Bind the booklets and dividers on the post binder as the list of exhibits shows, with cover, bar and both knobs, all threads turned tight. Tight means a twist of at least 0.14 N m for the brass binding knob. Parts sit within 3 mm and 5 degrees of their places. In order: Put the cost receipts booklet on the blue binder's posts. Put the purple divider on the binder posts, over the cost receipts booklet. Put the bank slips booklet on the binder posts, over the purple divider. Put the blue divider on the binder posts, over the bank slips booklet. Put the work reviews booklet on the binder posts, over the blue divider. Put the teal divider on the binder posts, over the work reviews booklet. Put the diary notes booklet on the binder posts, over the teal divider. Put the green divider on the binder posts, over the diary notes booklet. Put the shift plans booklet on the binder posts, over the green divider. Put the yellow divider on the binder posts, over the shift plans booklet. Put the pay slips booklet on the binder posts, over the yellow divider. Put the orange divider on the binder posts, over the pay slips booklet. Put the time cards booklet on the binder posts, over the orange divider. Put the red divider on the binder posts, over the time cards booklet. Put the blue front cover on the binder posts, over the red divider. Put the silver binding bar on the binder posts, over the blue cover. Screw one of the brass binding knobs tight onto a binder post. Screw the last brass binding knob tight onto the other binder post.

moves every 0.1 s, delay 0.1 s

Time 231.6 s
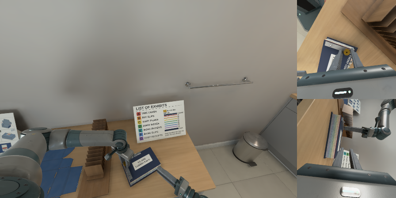C536 R514686332424505565496400503024e622627258 L463695342500600499406500535034e383608322

L500500499500434500500
L500499499501434500500
L500500499500438501500
L501499499500456501500
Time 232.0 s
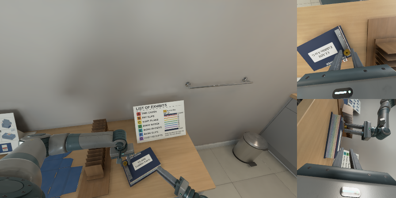C536 R514686332424505565496400503024e622627258 L463695342500600500409500459034e383613318

hold
L500499499501493500500
L500499499501499500483
hold
